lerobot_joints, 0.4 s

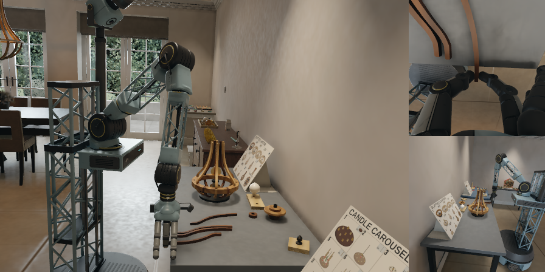R joints 21 45 -25 126 58 21 -15, 429 -337 16, 0 0 -100, 17 -99 0, 6, tips 0 -17 176, 30 124 157, 0 13 179, -30 124 157. Torso joints 493. Base. Camera 655 -1475 674, -8 98 -20, 99 10 5
{"j1.pos": 20.5, "j2.pos": 45.3, "j3.pos": -25.1, "j4.pos": 126.4, "j5.pos": 58.0, "j6.pos": 20.9, "j7.pos": -14.8, "grip.pos": 4, "thumb_x.pos": 0.0, "thumb_y.pos": -16.7, "thumb_z.pos": 176.0, "index_x.pos": 30.3, "index_y.pos": 124.0, "index_z.pos": 157.4, "middle_x.pos": 0.0, "middle_y.pos": 12.6, "middle_z.pos": 178.7, "ring_x.pos": -30.3, "ring_y.pos": 123.9, "ring_z.pos": 157.5, "t1.pos": 493.2, "forward.pos": 0.0, "left.pos": 0.0, "turn_left.pos": 0.0}

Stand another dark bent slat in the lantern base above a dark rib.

{"j1.pos": 18.6, "j2.pos": 43.8, "j3.pos": -27.4, "j4.pos": 126.8, "j5.pos": 56.0, "j6.pos": 22.6, "j7.pos": -12.8, "grip.pos": 0, "thumb_x.pos": 0.0, "thumb_y.pos": -15.8, "thumb_z.pos": 175.2, "index_x.pos": 30.3, "index_y.pos": 114.0, "index_z.pos": 165.2, "middle_x.pos": 0.0, "middle_y.pos": 9.5, "middle_z.pos": 177.0, "ring_x.pos": -30.3, "ring_y.pos": 114.6, "ring_z.pos": 164.9, "t1.pos": 493.3, "forward.pos": 0.0, "left.pos": 0.0, "turn_left.pos": 0.0}
